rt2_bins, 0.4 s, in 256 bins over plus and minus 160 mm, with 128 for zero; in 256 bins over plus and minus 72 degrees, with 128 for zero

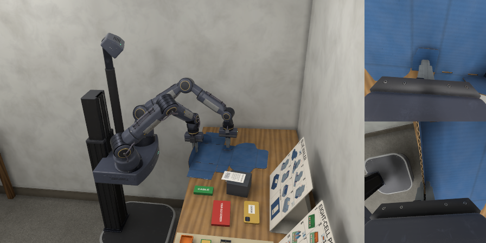R 410 104 29, 6 0 -100, 99 -9 6, 3. L 608 190 21, 1 0 -100, -100 9 -1, 0. Base. Camera 711 -1630 1127, -19 87 -45, 98 18 -6

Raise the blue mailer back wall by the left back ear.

0 128 128 128 128 128 128 255 128 135 147 128 128 129 162 128 128 128
